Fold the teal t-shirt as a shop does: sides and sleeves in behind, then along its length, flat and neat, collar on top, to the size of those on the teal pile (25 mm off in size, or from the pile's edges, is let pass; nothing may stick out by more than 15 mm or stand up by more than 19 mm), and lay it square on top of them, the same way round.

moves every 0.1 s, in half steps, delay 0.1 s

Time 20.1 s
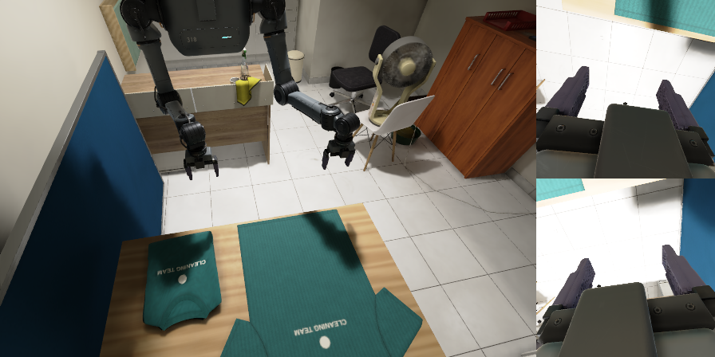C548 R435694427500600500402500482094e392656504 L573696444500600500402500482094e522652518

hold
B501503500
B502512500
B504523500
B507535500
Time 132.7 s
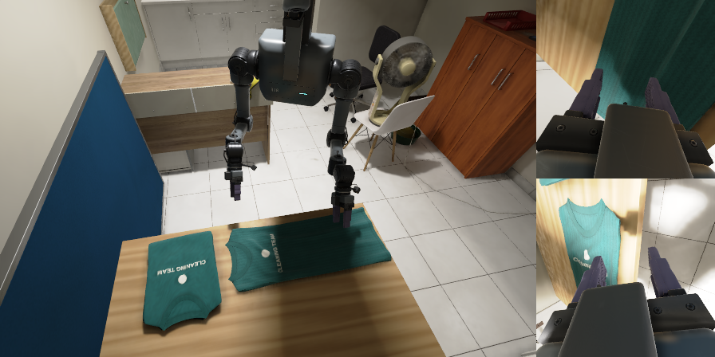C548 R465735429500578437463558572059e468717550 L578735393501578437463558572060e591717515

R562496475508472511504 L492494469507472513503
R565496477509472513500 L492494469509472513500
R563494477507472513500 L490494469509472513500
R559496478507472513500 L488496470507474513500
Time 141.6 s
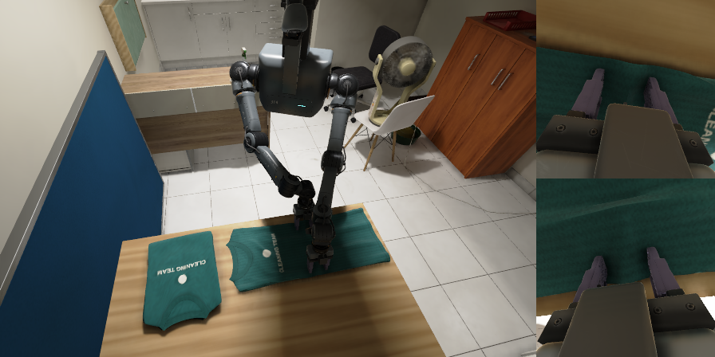C548 R543761407504597478402500482057e487696482 L552761357504597477402500482057e573703457

hold
R499506504502500500497
hold
hold
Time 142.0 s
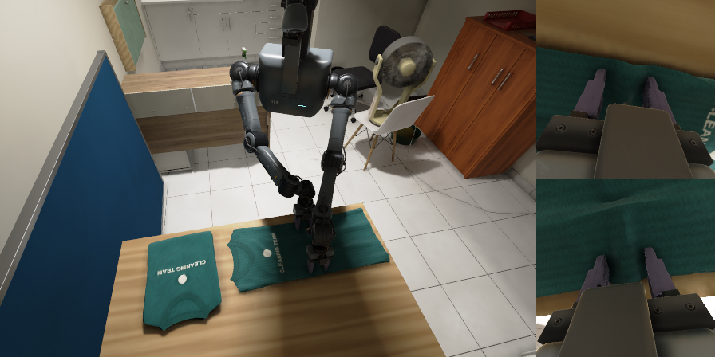C548 R543761407505597478402500481051e487696482 L552761357504598478402500482053e573702456

R499506504500500502496 L501506504500500500494
hold
R498506502500500500497 L501506504500500498497
hold
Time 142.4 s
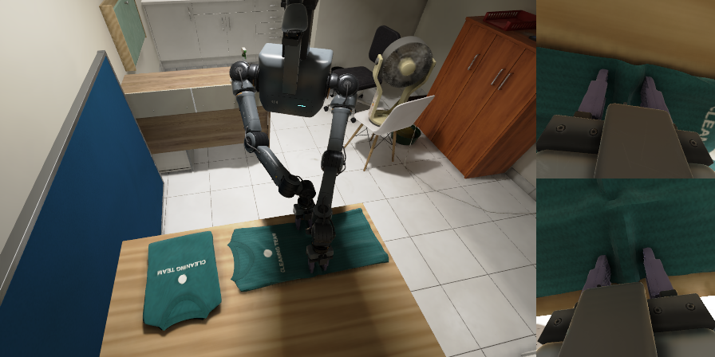C548 R543761407504598478402500481047e487695482 L552761357504597478402500482047e573702457

L501506504500500500500
R499506504500500500496 L501506504500500500496
hold
hold
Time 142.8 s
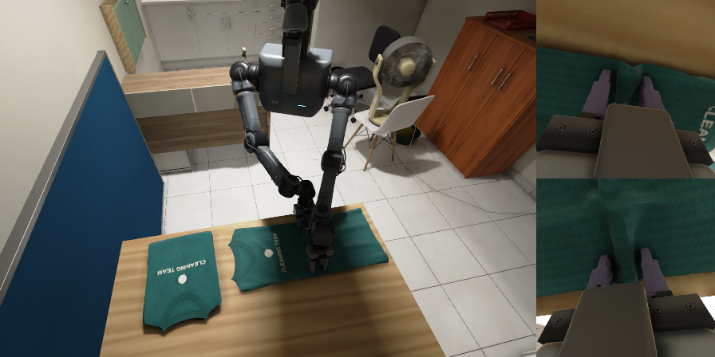C548 R543761407504597478402500481041e487696482 L552761357504597477402500482041e573703457

R499508504500500500494 L501506504502500500494
hold
L500506502
hold
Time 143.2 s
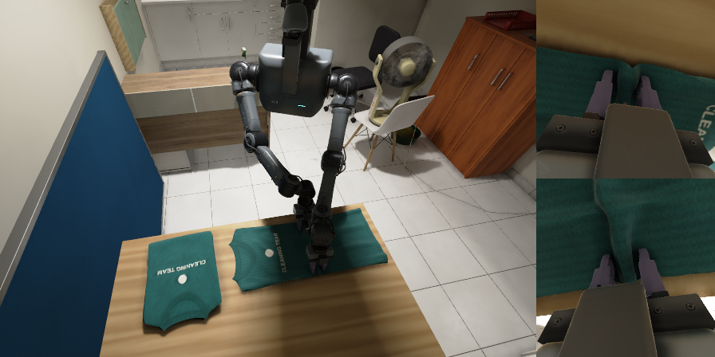C548 R543761407504597478402500481036e487696482 L552761357505597478402500482035e573702456

R496506503502500500494 L501506504500500500494
hold
R499506504500500502497
hold
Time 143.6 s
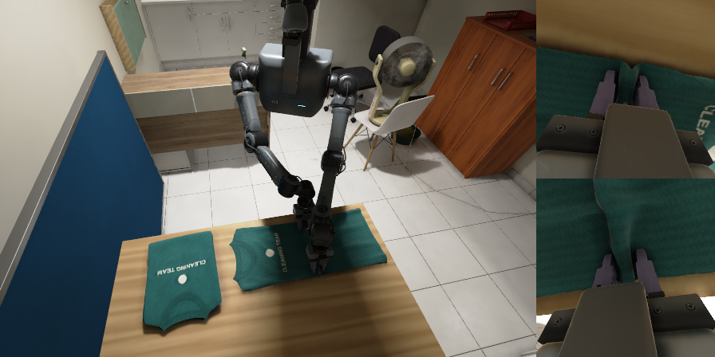C548 R543761407505598478402501481030e487696482 L552761357504597478402500482030e573702456

R499506504500500500496 L503506504500500500494
hold
R499508504502500500497 L501506504500500500497
hold
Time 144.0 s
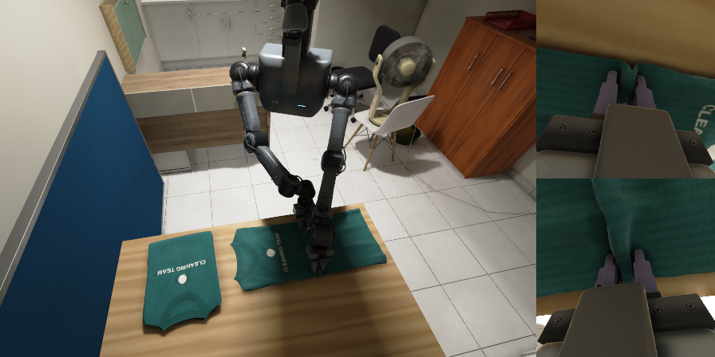C548 R543761408504597478402500481024e487696482 L552761357504597477402500482024e573702457

R499506504500500500495 L501506504502500500496
hold
hold
hold
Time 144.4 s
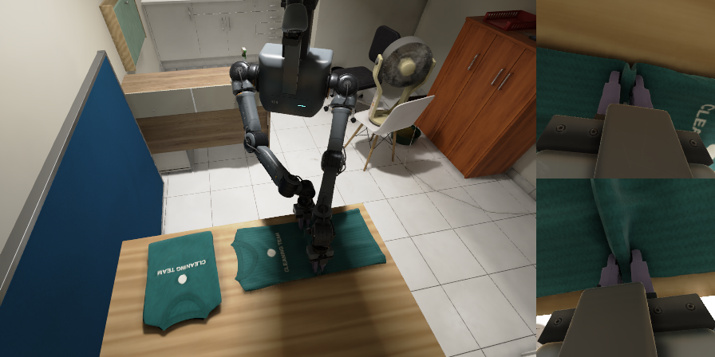C548 R543761408504597478402500481018e487696482 L552761357504597478402500482019e573702456

R499508504500500500493 L501506504500500500493
hold
hold
hold
R499508504502502500494 L501506504500498500494
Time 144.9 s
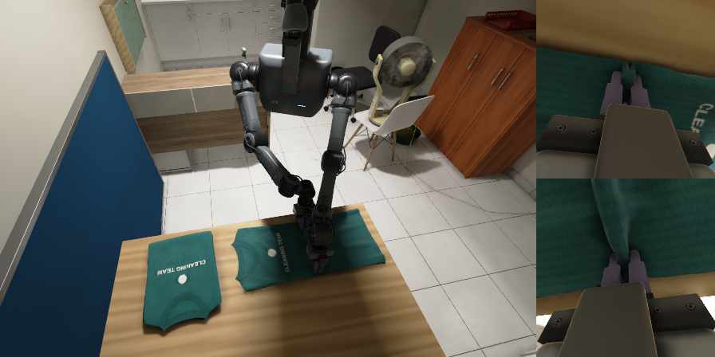C548 R543761408504597478402500481014e487696482 L552761357504597478402500482014e573702456

hold
L500508502
hold
R499508504500500500495 L501506504500500500494
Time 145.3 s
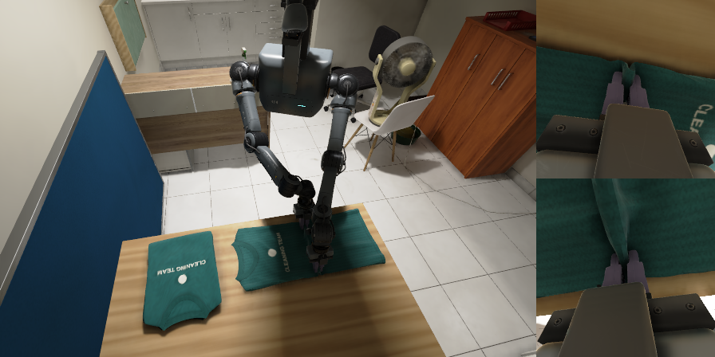C548 R543761408504597478402500482011e487696482 L552761357504597477402500481011e573702456

hold
R497508505502500500495 L501508504502500500495
R497508505502500500495 L501508504502500500495
L501508504500500500495
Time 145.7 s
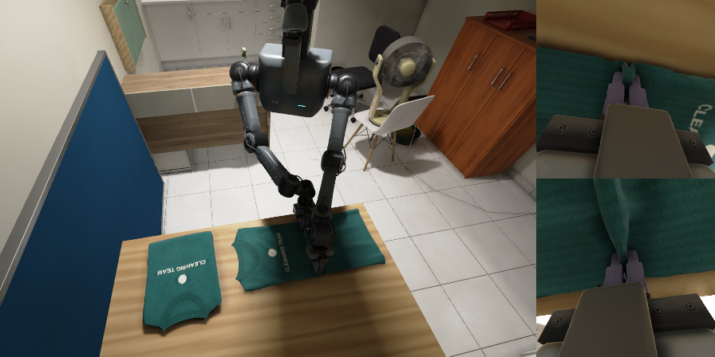C548 R543761408504597478402500482009e487696482 L552761357504597478402500481010e573702456

hold
hold
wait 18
R499504504 L501504506
R499498504e500490500 L501496506e500490500
